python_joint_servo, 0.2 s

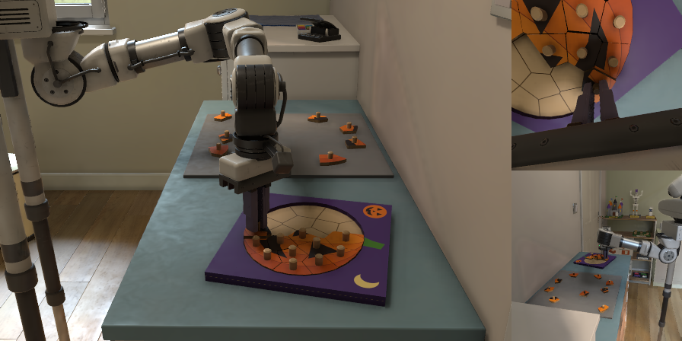R joints 5 103 94 99 77 84 -38, 542 -424 817, 0 -1 -100, -90 -43 0, 10. Torso joints 507. Base. Camera 342 -1174 1229, 24 89 -38, 96 -26 -1
arm.servo_j([0.084, 1.801, 1.634, 1.723, 1.351, 1.468, -0.662])
arm.gripper.move(0.010)
torso.move(0.507)
base.move(0.000, 0.000, 0.000)

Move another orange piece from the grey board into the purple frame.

arm.servo_j([0.084, 1.796, 1.640, 1.725, 1.358, 1.463, -0.664])
arm.gripper.move(0.000)
